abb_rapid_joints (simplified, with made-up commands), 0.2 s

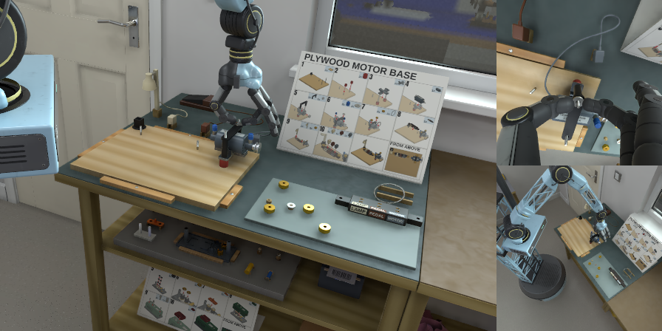R joints -38 46 -8 105 5 29 57, 624 340 97, 5 -3 -100, 88 -47 6, 12, tips 0 -20 158, 30 100 174, 0 15 160, -30 100 173. Torso joints 599. Base. Camera 206 -774 615, 33 81 -48, 94 -33 8
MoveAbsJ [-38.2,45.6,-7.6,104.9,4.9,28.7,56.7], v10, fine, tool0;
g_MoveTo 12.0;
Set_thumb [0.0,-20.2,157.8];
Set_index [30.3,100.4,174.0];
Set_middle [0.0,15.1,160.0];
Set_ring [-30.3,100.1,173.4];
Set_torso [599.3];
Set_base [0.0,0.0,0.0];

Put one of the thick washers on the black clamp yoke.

g_MoveTo 10.9;
Set_index [30.3,100.0,173.2];
Set_ring [-30.3,100.9,173.4];
